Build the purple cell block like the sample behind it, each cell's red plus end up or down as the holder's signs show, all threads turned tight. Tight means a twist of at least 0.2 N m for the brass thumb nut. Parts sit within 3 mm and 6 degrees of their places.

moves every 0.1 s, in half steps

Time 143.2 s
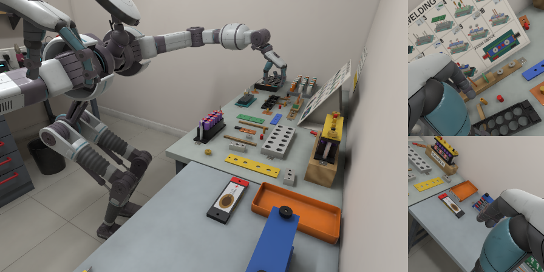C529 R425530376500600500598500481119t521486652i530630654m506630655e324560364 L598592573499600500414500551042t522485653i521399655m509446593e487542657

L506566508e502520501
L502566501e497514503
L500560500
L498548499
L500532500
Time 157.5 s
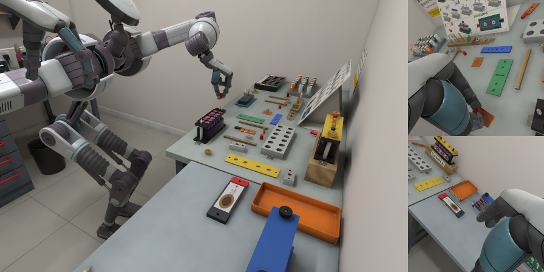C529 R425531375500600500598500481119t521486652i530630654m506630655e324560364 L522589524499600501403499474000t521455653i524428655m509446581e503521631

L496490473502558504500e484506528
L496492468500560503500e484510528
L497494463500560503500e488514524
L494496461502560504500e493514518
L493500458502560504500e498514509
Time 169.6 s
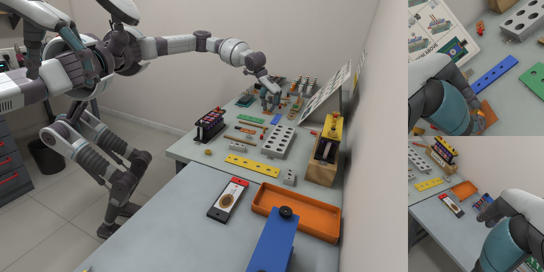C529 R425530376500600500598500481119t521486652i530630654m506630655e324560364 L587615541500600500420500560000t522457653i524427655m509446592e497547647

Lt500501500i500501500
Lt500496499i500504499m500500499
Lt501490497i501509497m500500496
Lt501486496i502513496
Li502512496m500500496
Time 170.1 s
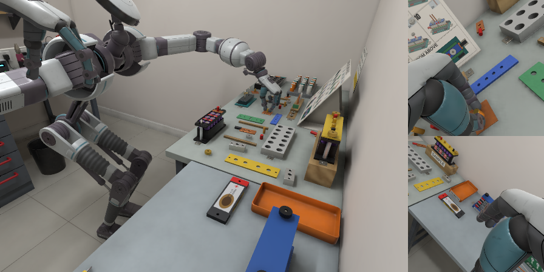C529 R425530376500600500598500481119t521486652i530630654m506630655e324560364 L587615541500600500420500560000t521456653i524429655m509446589e497547647

L500494500i502513496m500500496
L500482500t502487496m500500496e501488498
L500460500m500500496e498474499
Re498498499 L500434500m500500496
L494410495
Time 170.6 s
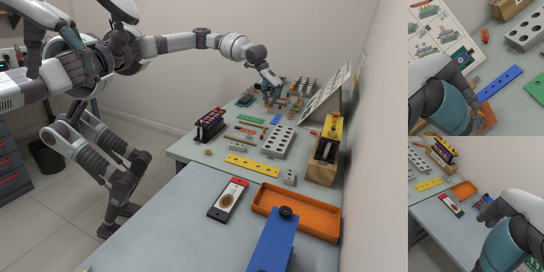C529 R425530376500600500598500481119t521486652i530630654m506630655e324559364 L587604541500600500420501560000t521456653i524429655m509446582e496543647

L479410488502500501500m500500496e496468502
Re498500499 L463410472e496460499
L439434455503500503500e502464494
L425458443m500499499e503472490
L416488438503502503500e507478485
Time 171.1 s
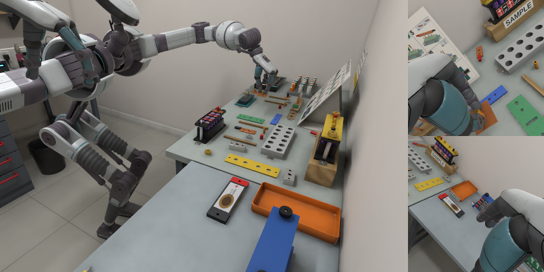C529 R425530376500600500598500481119t521486652i530630654m506630655e324560364 L572587530500600501420499560000t521456653i524429655m509445579e496535646

L415498437
L413500436503502503500
L413498436
L412498434502500501500e520482467
L412500437503500500500e521478463
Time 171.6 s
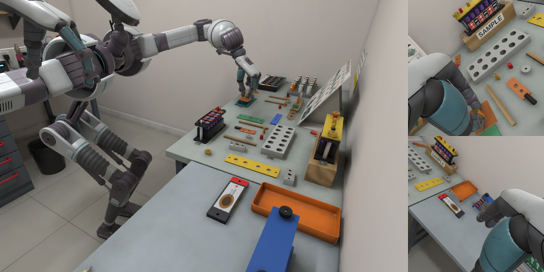C529 R425530376500600500598500481119t521486652i530630654m506630655e324560364 L548587513499600503421497561000t521456653i524429655m509445579e499531641

L413500436503502503500e524476455
L413504436503502503500e527482452
L413500436e526476446
L415502437503502503500e527474439
L415498437
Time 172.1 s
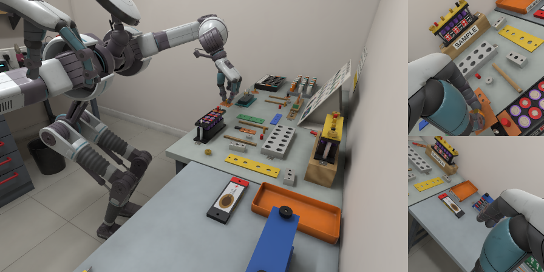C529 R425530376500600500598500481119t521486652i530630654m506630655e324560364 L525587496498600506422495562000t521456653i524429655m509445579e506524627

L422506443
L439516455502500501500
L462524471
L482528487e509506479
L496522499t503487496
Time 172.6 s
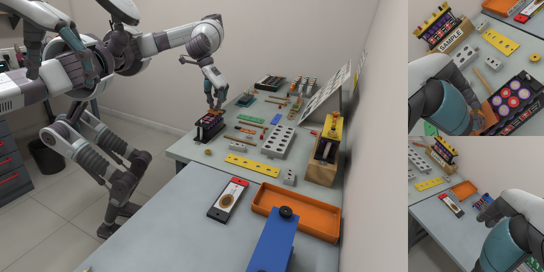C529 R425530376500600500598500481119t521486652i530630654m506630655e324560364 L513592487498600507422494562000t521456653i524429655m509445579e512523614

L502510501
hold
hold
hold
L500500500
L500502500497494500500
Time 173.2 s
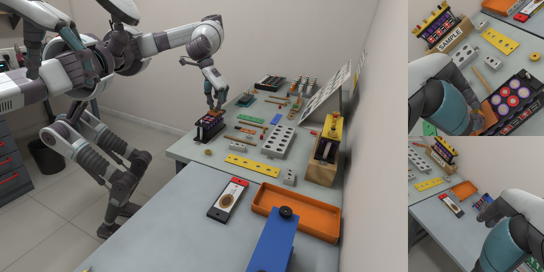C529 R425530376500600500598500481119t521486652i530630654m506630655e324560364 L513593487498600507422494562000t521456653i524429655m509445579e512524614

L499504502497492500500
L500504503497492500500
L502504501499494502500
L501504498
hold
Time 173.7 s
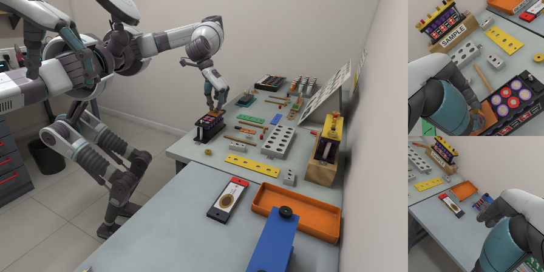C529 R425530376500600500598500481119t521486652i530630654m506630655e324560364 L513594487496600505418494558000t521456653i524429655m509445579e512525614

L501502496
L500502497498500499500
L500502500494500498500
L500502503491500498500
L499502504490500497500
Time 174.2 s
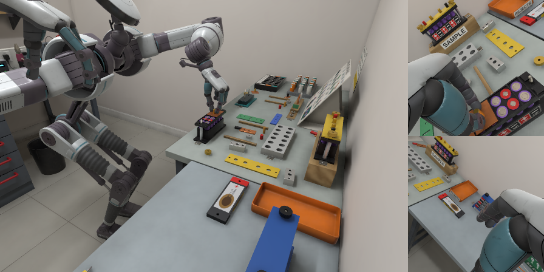C529 R425530376500600500598500481119t521486652i530630654m506630655e324560364 L513595487498600500418498558000t521456653i524429655m509445579e512527616

L497502503491500498500
L499502504
L500504503
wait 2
Lt503490497i502509497
Lt501497499i501503499
Lt500501500i500499500
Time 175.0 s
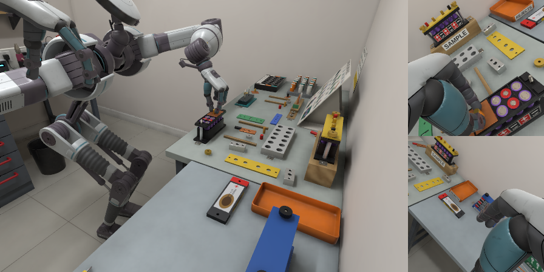C529 R425530376500600500598500481119t521486652i530630654m506630655e324560364 L513595487499600497418500558000t522456653i525428655m509445579e511529618

hold
Lt500501500
Li500499500
Lt500503500i499497500
Lt500505500i499494500m500501503
Lm500500505
Lt500502500m500503507
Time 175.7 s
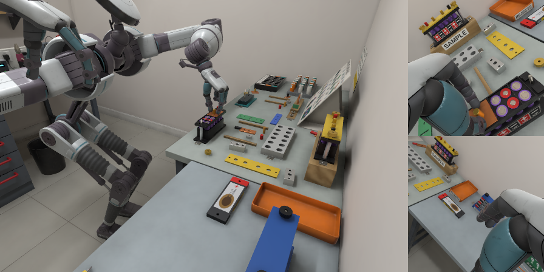C529 R425530376500600500598500481119t521486652i530630654m506630655e324560364 L513595487498600498418500558008t521462653i523422655m509445582e511529618

L500498500m500501508
L500488500t500501500i500499500m500499505e497488500
L500474503m500498504e493480505
L507460516500504500500m500500503e484478523
L517456535500508500500m500500503e473486548
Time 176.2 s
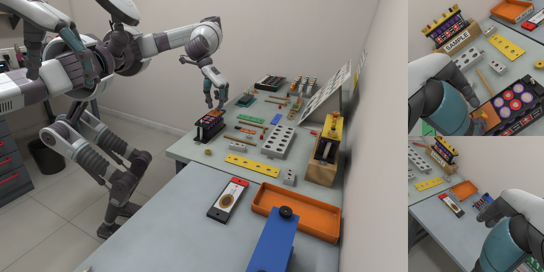C529 R425531375500600500598500481119t521486652i530630654m506630655e324560364 L514591488498600498419500558010t521463653i523420655m509446590e510526620

L533468564500512500500m500500502e459502580
L545490587500516500500m500500502e447522604
L552500597500520500500e439532608
L553500599500520500500e435532600
L552500597500520500500e432528594
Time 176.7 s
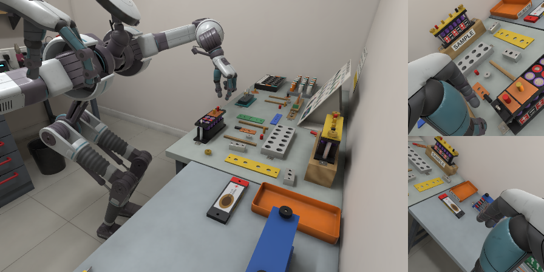C529 R425530376500600500598500481119t521486652i530630654m506630655e324560364 L526587511499600498429501570010t521463653i523420655m509446593e496530646

L550500596500520500500e434528583
L552500597500520500500e438528568
L552502597500520500500e442528561
L552502597501520498500e447528552
L552498597501520498500e453522541
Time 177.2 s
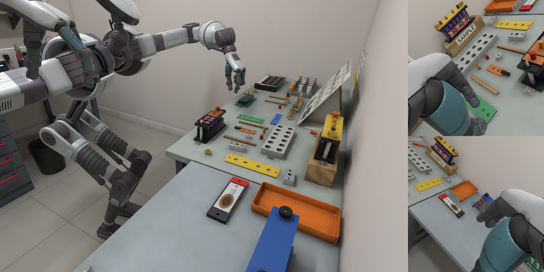C529 R425530376500600500598500481119t521486652i530630654m506630655e324560364 L539587537499600498443501582010t521463653i523420655m509446593e479538664

L550500596502520501500e462520533
L550500596502520501500e469518528
L552502597501522498500e474514522
L552500597501522498500e480510515
L553498596503520500500e487508510
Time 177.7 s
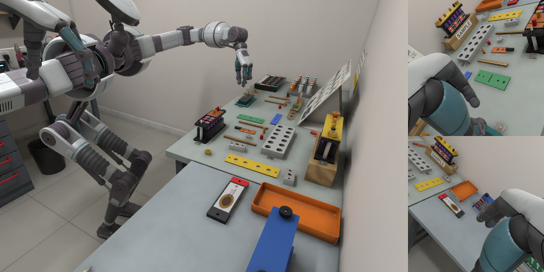C529 R425530376500600500598500481119t521486652i530630654m506630655e324560364 L553587563499600498461501592010t521463653i523420655m509446593e470543672

L552500597503520500500e493508505
L550502596501520498500e499506502
L551500595501520498500
L553500596503520500500
L553500596503520500500
